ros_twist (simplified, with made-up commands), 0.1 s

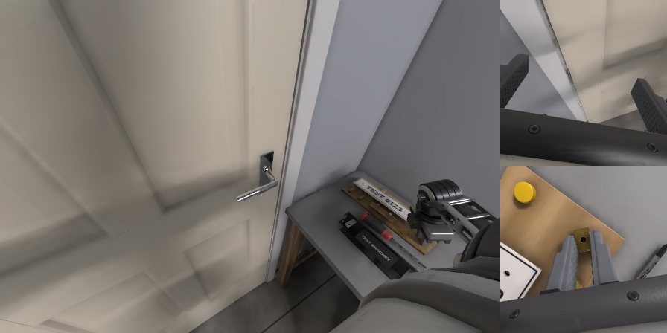R 137 -638 823, -21 -27 -94, -79 61 0, 15. L 222 445 1327, 83 -15 -54, -34 -90 -28, 110. Base. Head -26 41. Camera 116 -37 1365, 68 -33 -66, -44 -90 0

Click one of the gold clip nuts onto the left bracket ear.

right_twist: {linear: {x: 0.002, y: 0.005, z: 0.045}, angular: {x: 0.00, y: 0.00, z: 0.00}}
right_gripper: {position: 0.000}
left_twist: {linear: {x: 0.000, y: 0.000, z: 0.000}, angular: {x: 0.00, y: 0.00, z: 0.00}}
left_gripper: {position: 0.110}
cmd_vel: {linear: {x: 0.000, y: 0.000}, angular: {z: 0.00}}
head: {pan: 0.00, tilt: 0.00}
